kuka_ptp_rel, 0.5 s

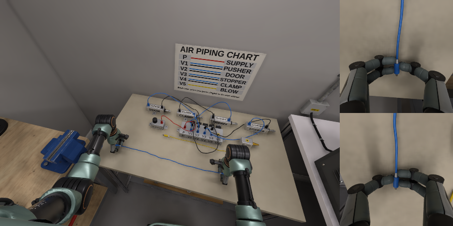R joints 0 -1 95 -1 -94 4, 417 -229 -2, 0 0 -100, 100 -7 0, 6, tips 0 -13 128, 12 10 130, -12 11 130. L joints 20 13 67 12 -87 -11, 520 343 -2, 1 0 -100, -100 10 -1, 6, tips 0 14 128, 12 -9 130, -12 -11 130. Torso joints 810. Base. Camera 130 8 769, 66 6 -75, 10 -100 0

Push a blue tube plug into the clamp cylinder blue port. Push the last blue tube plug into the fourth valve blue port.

R: PTP_REL {A1 1.27, A2 3.00, A3 10.25, A4 9.98, A5 -10.36, A6 3.82}
R: GRIP(0.0)
R: SET_thumb({thumb_x 0.0, thumb_y 8.1, thumb_z -6.3})
R: SET_index({index_x 0.0, index_y -7.1, index_z -4.7})
R: SET_middle({middle_x 0.0, middle_y -7.5, middle_z -4.3})
L: PTP_REL {A1 -0.76, A2 1.13, A3 6.58, A4 2.86, A5 -5.92, A6 1.45}
L: GRIP(0.0)
L: SET_thumb({thumb_x 0.0, thumb_y -7.9, thumb_z -5.1})
L: SET_index({index_x 0.0, index_y 7.9, index_z -4.4})
L: SET_middle({middle_x 0.0, middle_y 8.1, middle_z -3.9})
